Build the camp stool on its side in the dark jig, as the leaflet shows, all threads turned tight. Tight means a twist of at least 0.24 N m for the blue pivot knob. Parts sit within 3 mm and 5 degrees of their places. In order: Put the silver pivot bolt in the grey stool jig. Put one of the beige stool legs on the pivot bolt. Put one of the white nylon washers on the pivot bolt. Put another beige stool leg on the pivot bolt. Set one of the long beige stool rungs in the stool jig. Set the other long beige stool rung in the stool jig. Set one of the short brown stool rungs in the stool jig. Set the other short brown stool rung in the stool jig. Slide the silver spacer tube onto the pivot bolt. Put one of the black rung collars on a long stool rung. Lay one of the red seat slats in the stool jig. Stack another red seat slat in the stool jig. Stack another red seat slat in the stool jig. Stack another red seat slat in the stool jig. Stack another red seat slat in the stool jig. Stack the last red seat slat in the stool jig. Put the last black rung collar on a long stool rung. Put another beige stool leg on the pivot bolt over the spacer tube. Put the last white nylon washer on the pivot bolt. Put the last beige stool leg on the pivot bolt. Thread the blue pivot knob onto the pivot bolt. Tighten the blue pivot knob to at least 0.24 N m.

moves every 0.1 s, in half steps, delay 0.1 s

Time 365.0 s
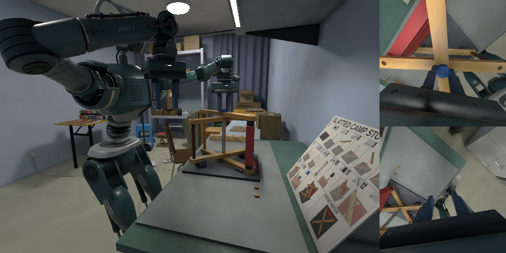C511 R484513382500600499415499448043e421478345 L540527464499600500401499488028e522476537

L501498498500616500500
L501498498500616500500
L500498500498616501500
L500498500498614499500
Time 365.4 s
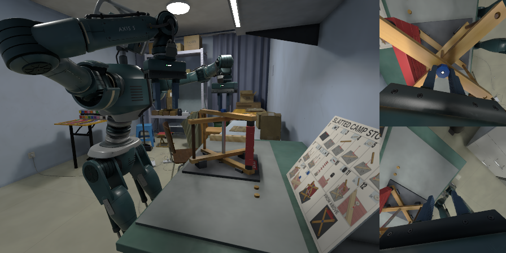C511 R484513382500600499415499448043e421478345 L540527464499600500425499566028e522478536

L500498500498614499500
L500498500498614501500
L500498500498614501500e501504502
L500498500498616501500
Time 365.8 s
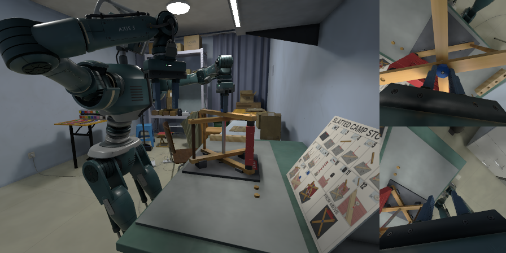C511 R484513382500600499415499448043e421478345 L540527464499600500498500600028e522481536

L500498500498616501500
L500498500498612501500
L500498500498598501500
L500498500498576501500
